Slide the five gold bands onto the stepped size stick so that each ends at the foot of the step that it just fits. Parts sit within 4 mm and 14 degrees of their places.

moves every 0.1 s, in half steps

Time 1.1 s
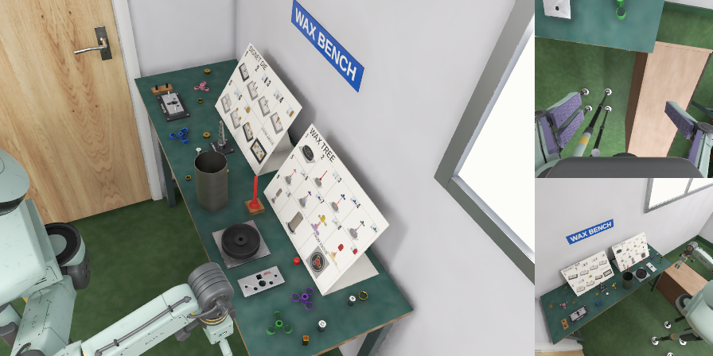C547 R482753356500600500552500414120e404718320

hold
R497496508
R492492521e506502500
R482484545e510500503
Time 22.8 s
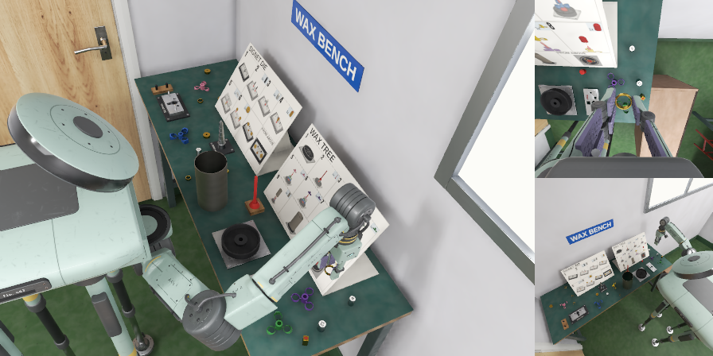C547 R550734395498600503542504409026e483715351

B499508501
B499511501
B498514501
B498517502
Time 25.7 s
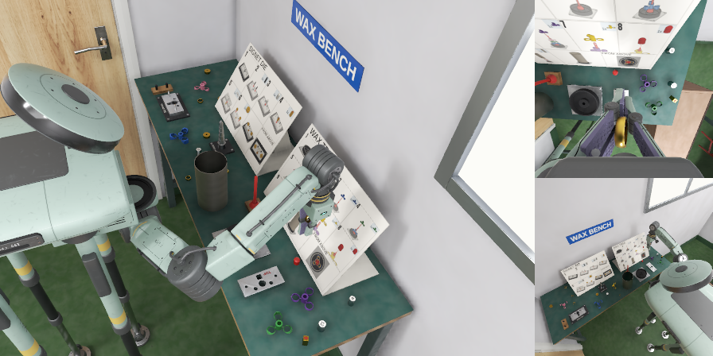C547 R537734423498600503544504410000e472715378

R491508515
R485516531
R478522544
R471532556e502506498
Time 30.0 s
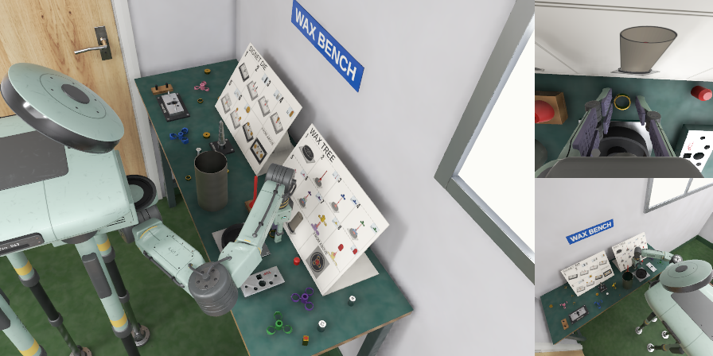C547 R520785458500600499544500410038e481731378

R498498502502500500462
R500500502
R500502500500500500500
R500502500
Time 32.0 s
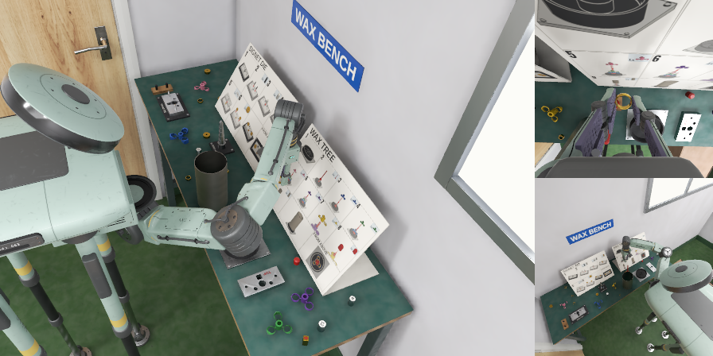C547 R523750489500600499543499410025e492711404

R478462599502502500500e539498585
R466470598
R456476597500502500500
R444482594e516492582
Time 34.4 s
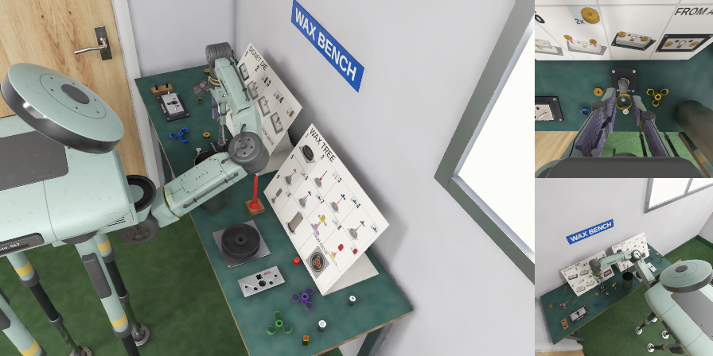C547 R473753556500600500540500408025e499714472

R500542500
R500554500
R500564500e512526497
R500564500e512526495
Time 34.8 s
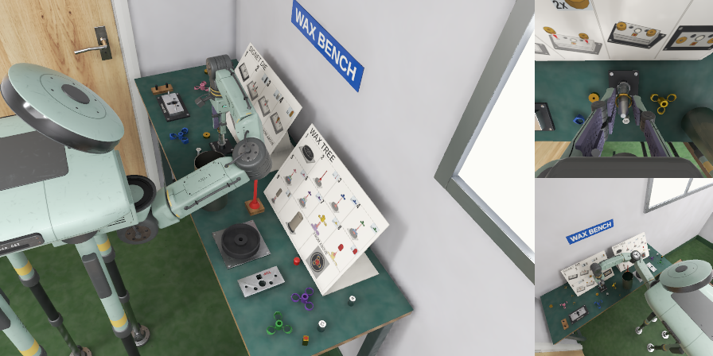C547 R473765556500600500540500408025e501719472

R500558500e510524497
R500546500e508520499
R500536500e506516498
R500528500e504510498
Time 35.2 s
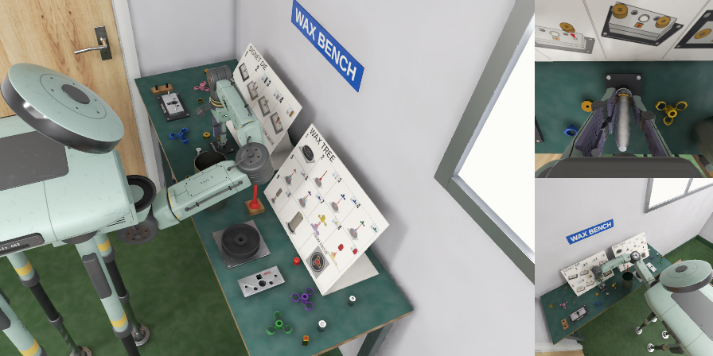C547 R473774556500600500540500408025e503724471

R500524500e504512500
R500520500e504510500
R500514500
hold
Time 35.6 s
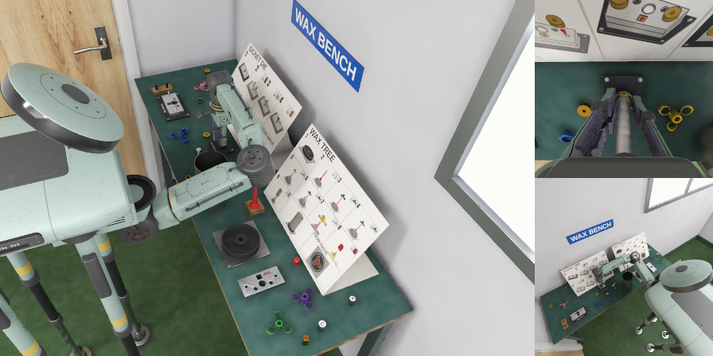C547 R473778556500600500540500408025e504726471

R500502500
hold
hold
R500502500500500500510
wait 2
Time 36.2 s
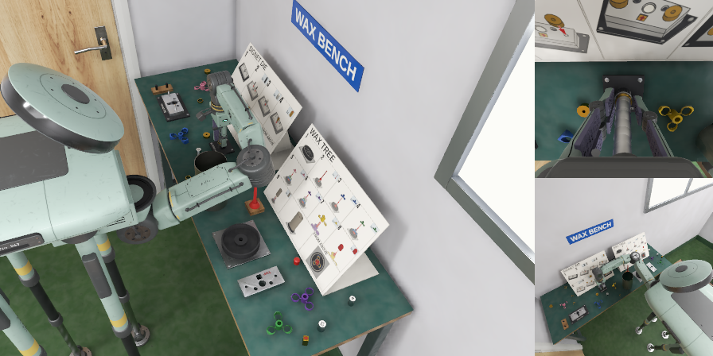C547 R473778556500600500540500408030e504726471

hold
hold
hold
R500492500
R500478500
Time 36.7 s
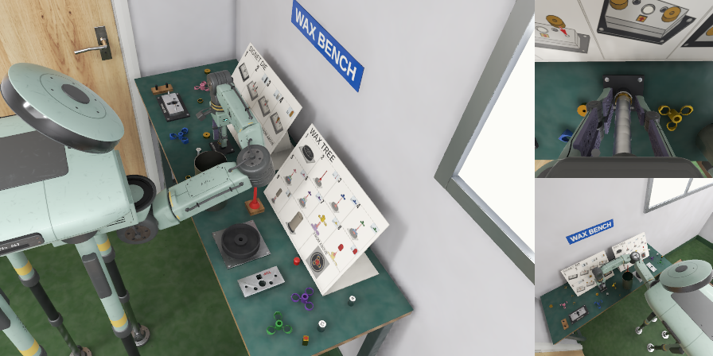C547 R473777556500600500540500408036e504726471

R500452500
R500422500
R500400500e480452504
R500392498e476446504
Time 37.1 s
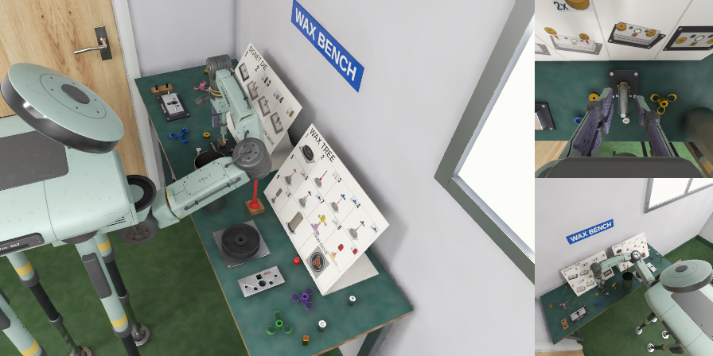C547 R473760556500600500540500408036e501719471

R507390491498504500500e476448498
R518394479498508500500e479454488
R535406461500514500500e489460467
R553426440500520500500e500470444
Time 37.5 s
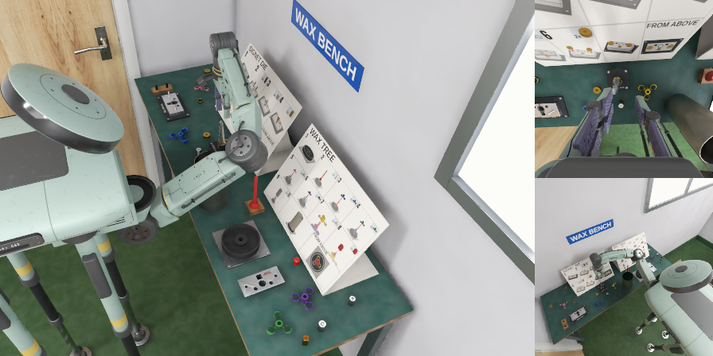C547 R478738550500600500533500406036e497709469

R564450429500522500500e510482431
R566470425500518500500e512492427
R562486431498512500500e511500433
R551494442498506500500e510504447
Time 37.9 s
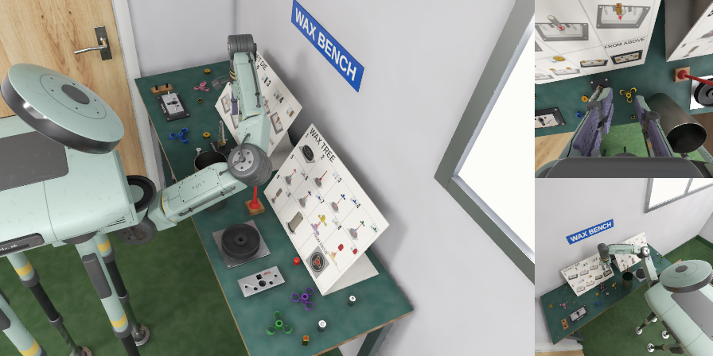C547 R491733535500600500522500403036e499707453

R537500461e507506462
R522500476498502500500
R513500485
hold
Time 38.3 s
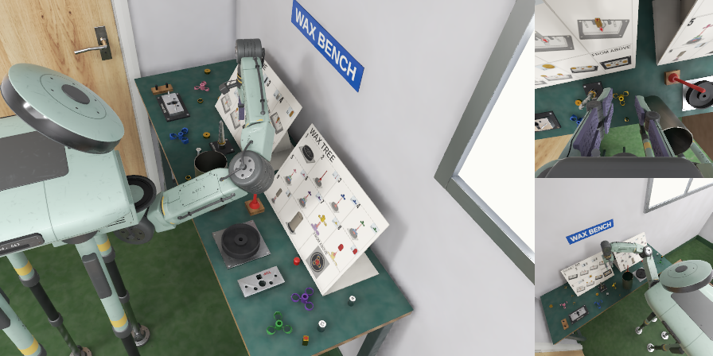C547 R496732530500600500521500402036e500708448

hold
hold
hold
B500502500
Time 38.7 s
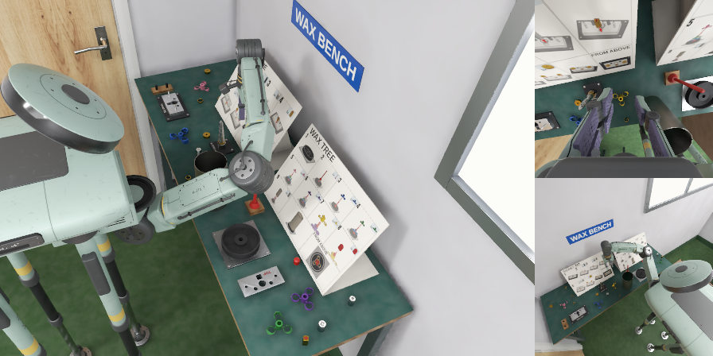C547 R496733530500600500521500402036e500708448

B499505500
B498509500
B498513500
B498517500
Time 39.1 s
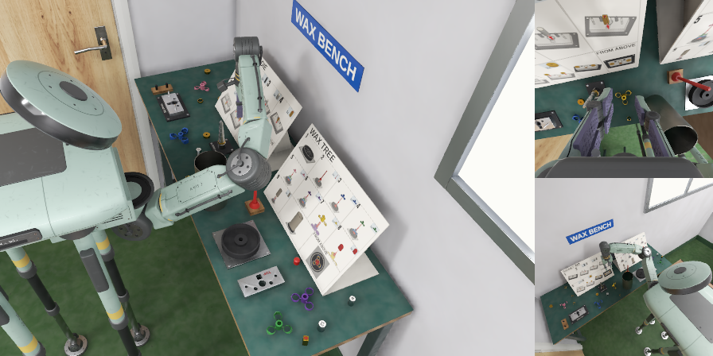C547 R494732533500600500521500402036e499708450

B497521500
B496524500
B496526500
B496529499
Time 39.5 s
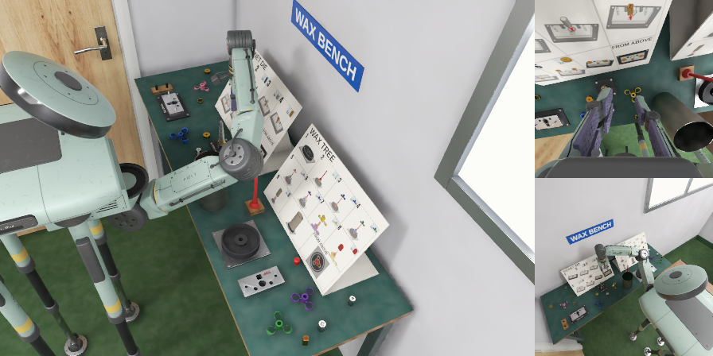C547 R488732542500600500521500402036e494708459

B495533499
B494536500
B494538500
B494540500
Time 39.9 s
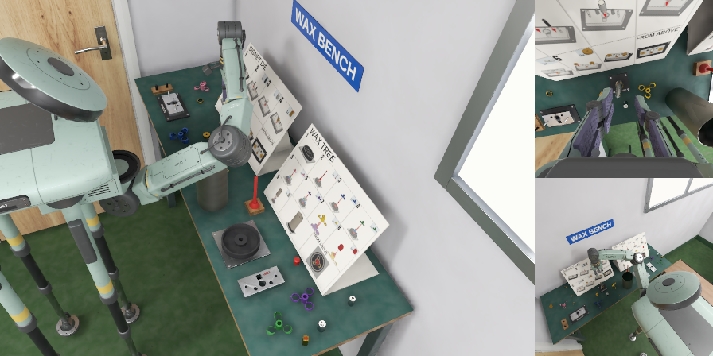C547 R481732554500600500521500402036e486708471

B494542500
B494543500
B493543499
B493545499
